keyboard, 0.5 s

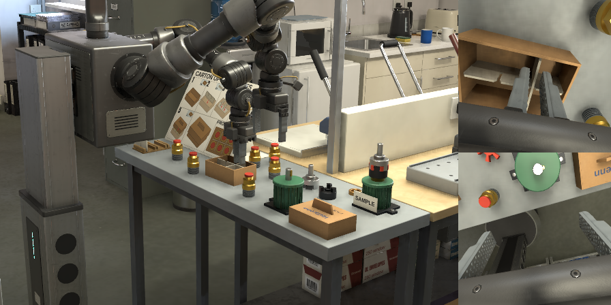R 117 523 1937, 0 100 0, 55 0 -83, 110. L 39 690 2215, 0 100 0, 66 0 -75, 15. Base. Camera 754, 0 29 96, 100 -1 0

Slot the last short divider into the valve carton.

L> a70 r37 w62 q16 z7
